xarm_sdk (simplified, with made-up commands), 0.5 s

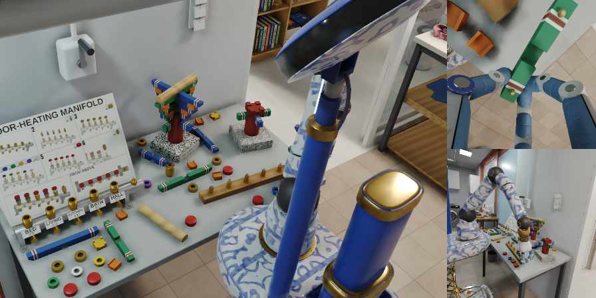R 300 -372 815, 16 3 -99, 19 -98 0, 11, tips 0 -20 147, 5 8 143, -6 8 143. Base. Camera -489 789 1964, 56 -52 -64, -62 -78 9
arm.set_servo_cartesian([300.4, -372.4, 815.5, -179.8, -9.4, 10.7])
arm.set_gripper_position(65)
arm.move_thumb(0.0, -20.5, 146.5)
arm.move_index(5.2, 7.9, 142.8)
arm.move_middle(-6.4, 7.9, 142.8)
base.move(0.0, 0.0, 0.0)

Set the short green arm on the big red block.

arm.set_servo_cartesian([300.5, -372.5, 815.4, -179.8, -9.5, 10.7])
arm.set_gripper_position(0)
arm.move_thumb(0.0, -1.6, 137.5)
arm.move_index(-6.8, -5.0, 132.8)
arm.move_middle(5.6, -3.9, 133.6)
base.move(36.5, -1.7, 0.0)
